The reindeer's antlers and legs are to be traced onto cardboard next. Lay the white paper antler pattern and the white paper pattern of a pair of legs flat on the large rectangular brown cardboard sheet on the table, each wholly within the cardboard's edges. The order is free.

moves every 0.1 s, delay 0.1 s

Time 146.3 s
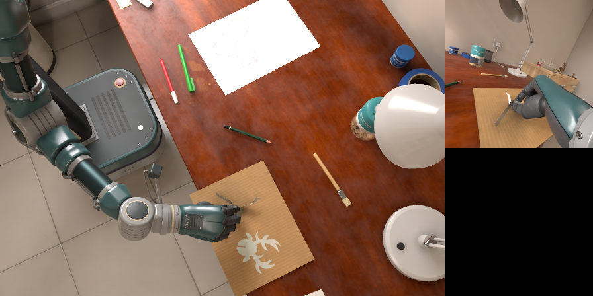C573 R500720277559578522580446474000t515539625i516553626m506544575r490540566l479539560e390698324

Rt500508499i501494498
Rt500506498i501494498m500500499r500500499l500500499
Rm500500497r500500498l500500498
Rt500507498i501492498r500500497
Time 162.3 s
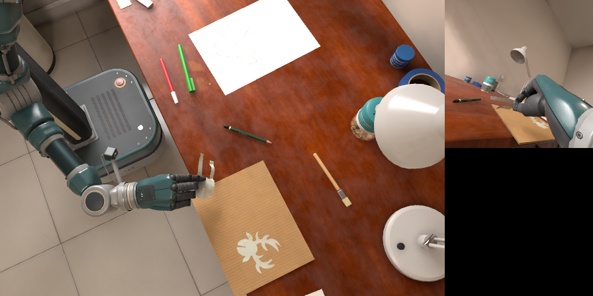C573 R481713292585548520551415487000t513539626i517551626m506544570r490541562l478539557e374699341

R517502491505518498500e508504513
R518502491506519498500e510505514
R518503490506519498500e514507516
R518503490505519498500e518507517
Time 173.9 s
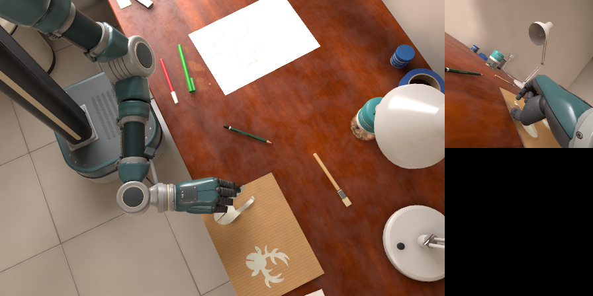C573 R499721287568573504573432505011t515529624i515565625m506544574r490541566l479539560e439696360

R502499495
hold
hold
hold
R501499497
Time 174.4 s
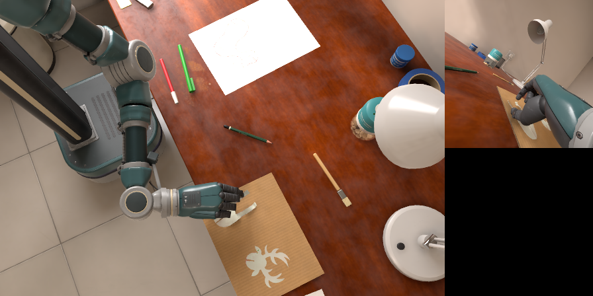C573 R500721285568573504573432505010t515529624i515565625m506544574r490541566l479539560e440696358

R503499493
R505499490
R505499491
R501500498e504498495
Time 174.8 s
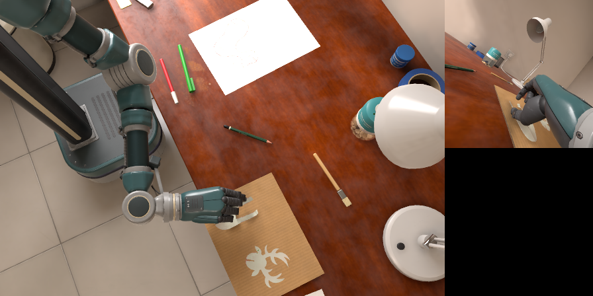C573 R502721282568573504573432504010t515529624i515565625m506544574r490541566l479539560e440696355

R497500504
R494501509
R492501510
R491501511t501499501
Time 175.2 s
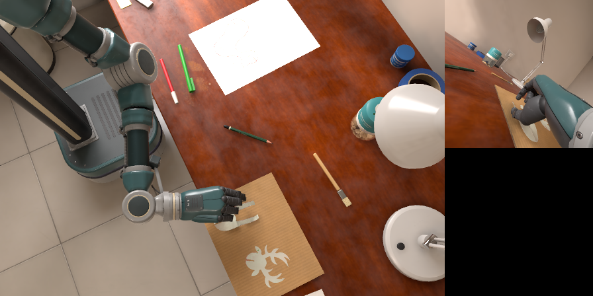C573 R501722283568573504573432505009t515530624i515565625m506544574r490541566l479539560e441695356

R490501511
R490500512
R490499512t501496501
R491492509
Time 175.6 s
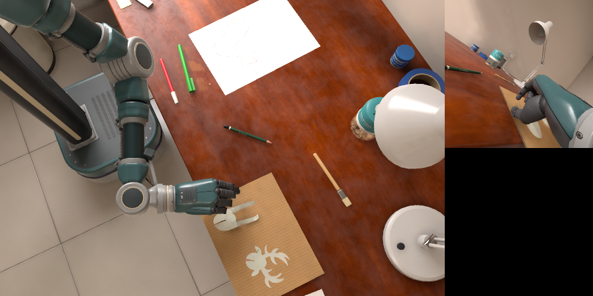C573 R498722287568574504573432504008t515531624i515565625m506544574r490541566l479539560e439696360

R492484505t500496501e502498504
R487473504t500499500e503498503
R480467506t500501499e500499504
R474464507e498501503
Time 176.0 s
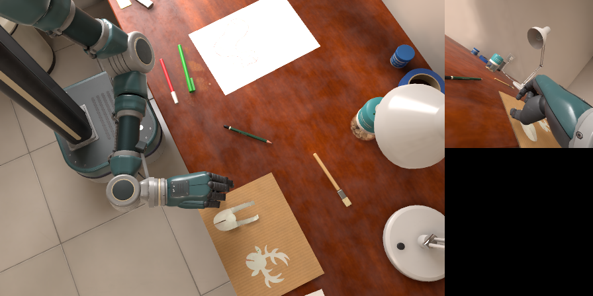C573 R493715290568573504573432504012t516527625i515565625m506544574r490541566l479539560e439696363

R473464507t499501500e498501500
R477469505
R483476504
R491487503
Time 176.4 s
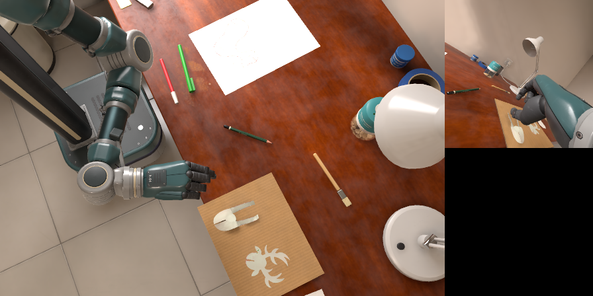C573 R484702292568574504573432504011t515529625i515565625m506544574r490541566l479539560e438696365

hold
R499499501
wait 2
R499498500t500494500i500506500
R499496500t500489500i500511500
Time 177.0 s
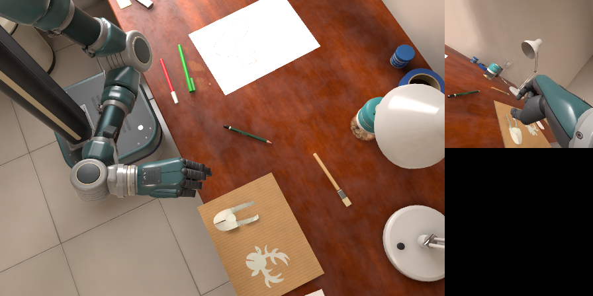C573 R483699292568573504573432504011t515529625i515565625m506544574r490541566l479539560e437697365

Rt500484500i500516500
Rt500483500i499517500
Rt500485500i500515500
hold
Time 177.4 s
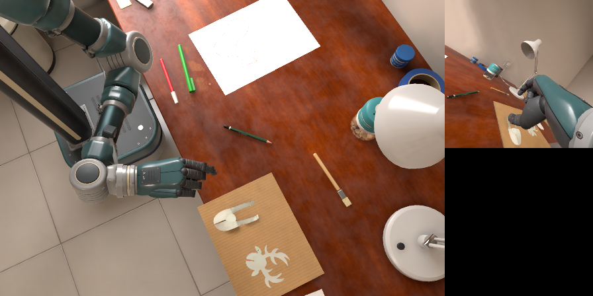C573 R483698292568573504573432504035t515513625i515581625m506544574r490541566l479539560e438697364

hold
hold
hold
hold
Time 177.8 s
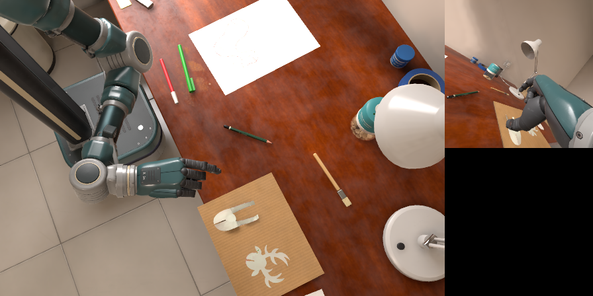C573 R483698292568573504573432504049t515503625i515590625m506544574r490541566l479539560e438697364

hold
hold
hold
hold
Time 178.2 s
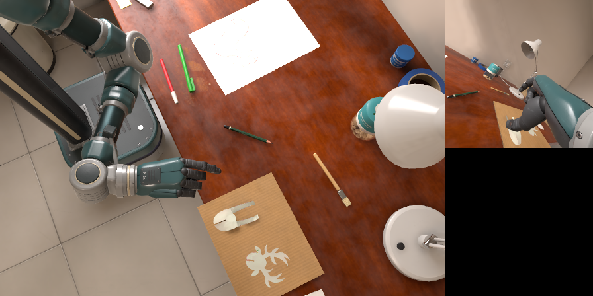C573 R483698292568573504573432504049t515503625i515590625m506544574r490541566l479539560e438697364

hold
hold
hold
hold
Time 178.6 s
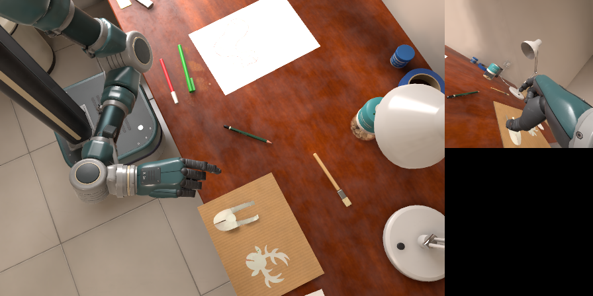C573 R483699292568573504573432504049t515503625i515590625m506544574r490541566l479539560e438697364

done
